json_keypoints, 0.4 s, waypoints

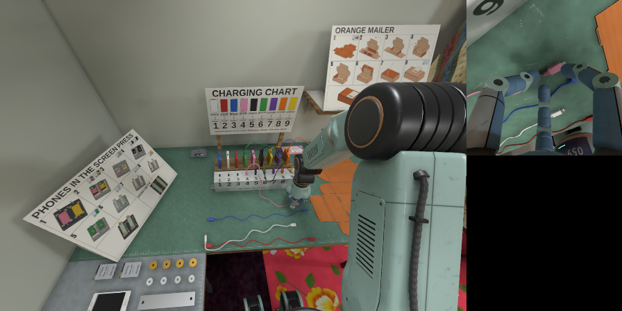R 398 -109 27, 0 -7 -100, -90 -44 3, 27, tips 0 -15 146, 29 17 146, -13 8 147. Base. Camera 56 201 695, 70 -8 -71, -12 -99 0
{"arm": {"points": [398.4, -101.0, 147.1, 419.0, -98.6, 26.7, 377.3, -119.3, 28.1], "thumb": [0.0, -15.3, 146.2], "index": [28.8, 16.7, 146.5], "middle": [-13.3, 7.6, 146.8]}, "base": [0.0, 0.0, 0.000]}

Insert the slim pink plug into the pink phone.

{"arm": {"points": [398.0, -101.8, 135.7, 418.9, -100.0, 15.2, 376.8, -121.0, 16.8], "index": [28.8, 16.8, 146.4], "middle": [-13.8, 8.0, 146.8]}, "base": [0.0, 0.2, 0.000]}
